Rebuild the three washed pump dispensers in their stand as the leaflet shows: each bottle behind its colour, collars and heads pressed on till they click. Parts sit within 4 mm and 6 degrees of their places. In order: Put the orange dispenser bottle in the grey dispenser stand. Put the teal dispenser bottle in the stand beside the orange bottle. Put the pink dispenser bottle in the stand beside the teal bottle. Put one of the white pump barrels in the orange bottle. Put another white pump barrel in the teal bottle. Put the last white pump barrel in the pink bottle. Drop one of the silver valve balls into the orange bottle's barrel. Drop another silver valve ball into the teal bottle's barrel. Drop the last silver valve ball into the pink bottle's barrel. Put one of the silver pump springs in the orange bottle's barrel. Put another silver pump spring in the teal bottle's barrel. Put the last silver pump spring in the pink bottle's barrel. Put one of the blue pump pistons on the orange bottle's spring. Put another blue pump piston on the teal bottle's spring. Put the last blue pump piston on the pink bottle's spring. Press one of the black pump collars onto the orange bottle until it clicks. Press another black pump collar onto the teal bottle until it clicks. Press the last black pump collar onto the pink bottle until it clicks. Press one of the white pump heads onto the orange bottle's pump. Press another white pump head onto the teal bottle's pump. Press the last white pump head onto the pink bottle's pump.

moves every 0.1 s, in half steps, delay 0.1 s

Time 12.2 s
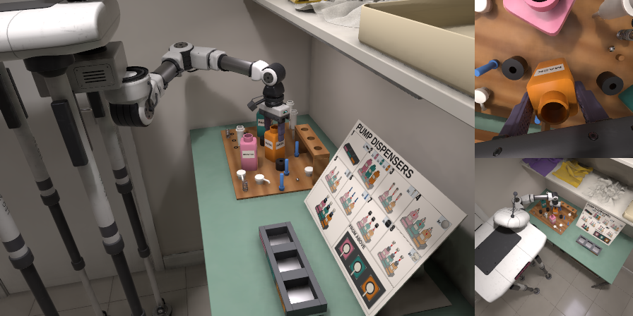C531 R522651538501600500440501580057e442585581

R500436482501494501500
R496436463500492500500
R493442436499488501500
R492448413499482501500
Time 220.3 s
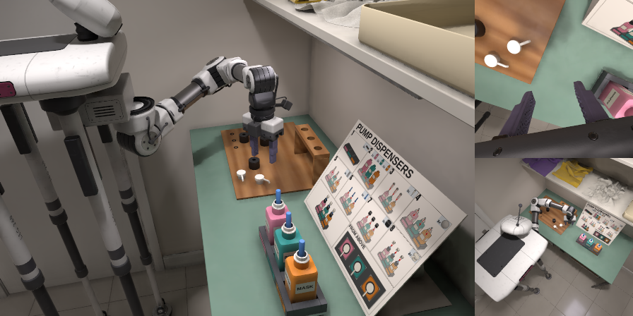C531 R508635479500600500572499430057e472596560

R486538610e407510573
R483542610
R485548605
R486554604
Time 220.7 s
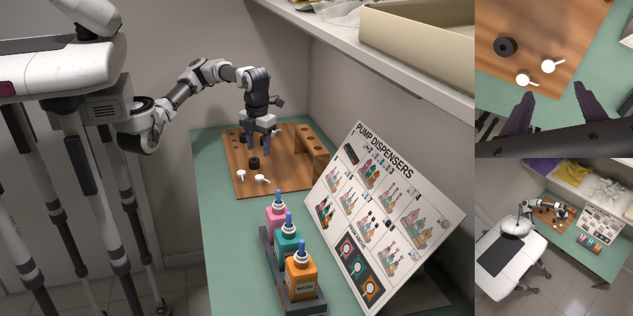C531 R505642498500600500572500430057e458598572

R486556601
R487560598
R489558580e433550528
R493554555
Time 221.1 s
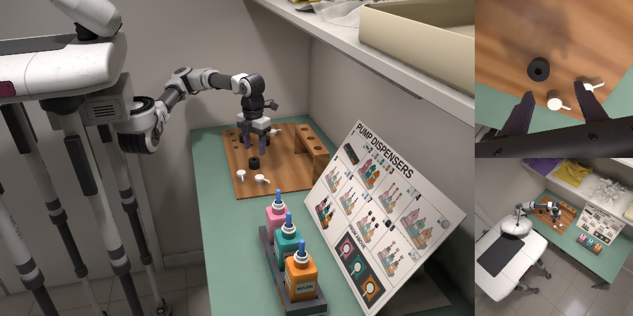C531 R503654519500600500572500431057e441608581

R496540528
R498520513
hold
hold
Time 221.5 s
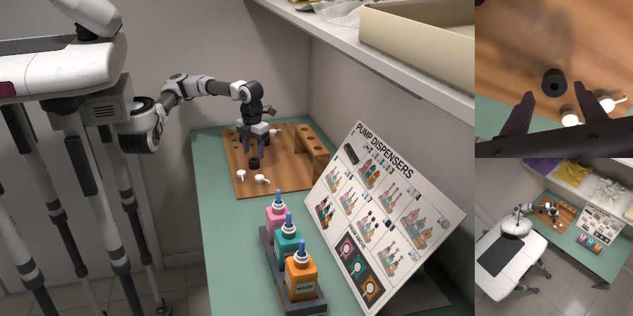C531 R502661524500600500572500430057e434614584

hold
R500512497500502500500
R500526497
R500532500
R501530501
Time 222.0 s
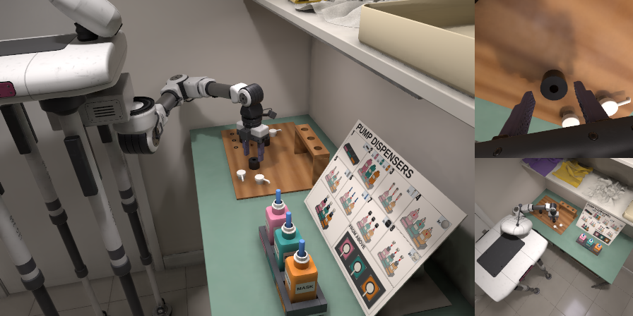C531 R502664524500600500571500430057e434616584

R500528500
R500528500
R500518500
R500508500
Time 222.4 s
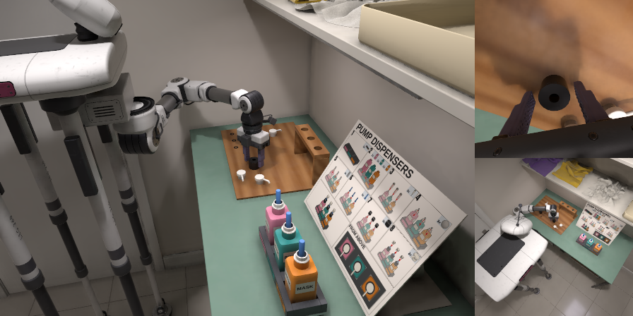C531 R502670524500600500571500430057e434619584

hold
R500500500500500500472
hold
hold
hold
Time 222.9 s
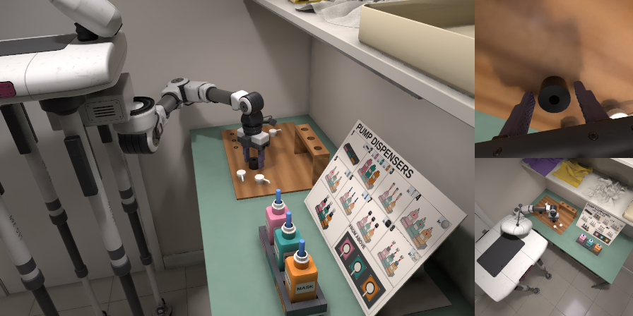C531 R502670524500600500571500430046e434619584

hold
hold
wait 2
R500476494
R499454484
